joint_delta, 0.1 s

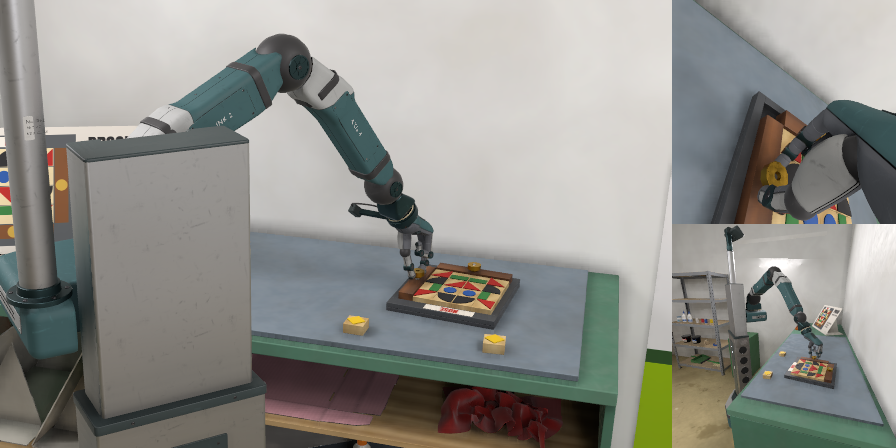R joints 80 56 87 0 -11, 184 -647 65, -11 -4 -99, 32 -95 0, 13, tips 15 27 124, 15 65 125, 7 45 63. Torso joints 710. Base. Camera -1351 439 821, 82 -47 -33, -50 -87 2

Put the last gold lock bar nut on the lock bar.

R500501500499500502t500498500i500502500m500500500
